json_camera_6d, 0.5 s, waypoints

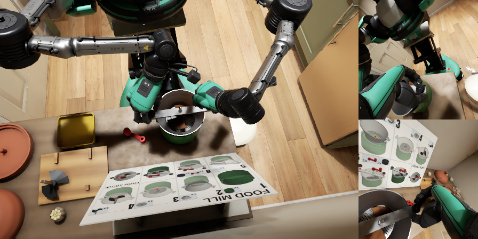R -84 -19 716, 0 36 93, -57 76 -30, 26, tips 15 26 124, 23 67 126, 6 67 126, -10 40 66, -22 39 60. L 92 -44 726, 0 36 93, 61 74 -29, 26, tips 15 -26 125, 23 -68 126, 6 -67 125, -10 -40 66, -21 -39 60. Base. Camera 800, 0 -36 -93
{"right": {"position": [-0.084, -0.019, 0.716], "rotation": [0.819, 0.534, -0.210, -0.574, 0.763, -0.297], "gripper": 0.026, "thumb": [0.015, 0.026, 0.124], "index": [0.023, 0.067, 0.126], "middle": [0.006, 0.067, 0.126], "ring": [-0.010, 0.040, 0.066], "little": [-0.022, 0.039, 0.060]}, "left": {"position": [0.092, -0.044, 0.726], "rotation": [0.796, -0.565, 0.218, 0.605, 0.743, -0.285], "gripper": 0.026, "thumb": [0.015, -0.026, 0.125], "index": [0.023, -0.068, 0.126], "middle": [0.006, -0.067, 0.125], "ring": [-0.010, -0.040, 0.066], "little": [-0.021, -0.039, 0.060]}, "base": [0.000, 0.000, 0.000]}

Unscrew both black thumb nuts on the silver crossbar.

{"right": {"position": [-0.084, -0.019, 0.716], "rotation": [0.828, 0.521, -0.206, -0.561, 0.771, -0.302], "gripper": 0.004, "thumb": [0.016, 0.042, 0.121], "index": [0.023, 0.056, 0.123], "middle": [0.006, 0.056, 0.123], "ring": [-0.010, 0.040, 0.063], "little": [-0.021, 0.039, 0.057]}, "left": {"position": [0.092, -0.045, 0.725], "rotation": [0.772, -0.596, 0.220, 0.635, 0.720, -0.279], "gripper": 0.004, "thumb": [0.016, -0.044, 0.120], "index": [0.023, -0.057, 0.123], "middle": [0.006, -0.057, 0.123], "ring": [-0.010, -0.040, 0.063], "little": [-0.021, -0.039, 0.057]}, "base": [0.000, 0.000, 0.000]}
